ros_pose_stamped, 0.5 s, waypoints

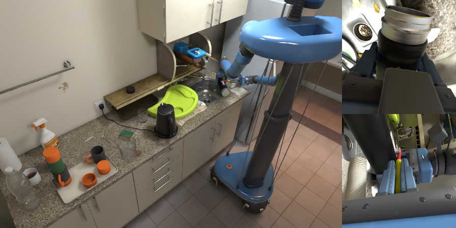R 525 64 952, 28 95 -11, 3 10 99, 11. L 590 131 894, 0 0 -100, -11 -99 0, 74. Base. Camera -1227 977 2167, 75 -15 -65, -20 -98 0
right_pose: {position: {x: 0.5246, y: 0.0641, z: 0.9523}, orientation: {x: 0.106, y: 0.737, z: 0.661, w: 0.096}}
right_gripper: {position: 0.0112}
left_pose: {position: {x: 0.5899, y: 0.1312, z: 0.8942}, orientation: {x: 0.998, y: -0.055, z: -0.002, w: 0.001}}
left_gripper: {position: 0.0736}
base: {forward: 0.0000, left: 0.0000, turn_left: 0.000}

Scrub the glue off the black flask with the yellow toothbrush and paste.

right_pose: {position: {x: 0.4974, y: 0.0668, z: 0.9500}, orientation: {x: 0.108, y: 0.741, z: 0.656, w: 0.095}}
right_gripper: {position: 0.0009}
left_pose: {position: {x: 0.5883, y: 0.1312, z: 0.8938}, orientation: {x: 0.998, y: -0.057, z: 0.000, w: 0.001}}
left_gripper: {position: 0.0638}
base: {forward: -0.0003, left: 0.0000, turn_left: 0.000}
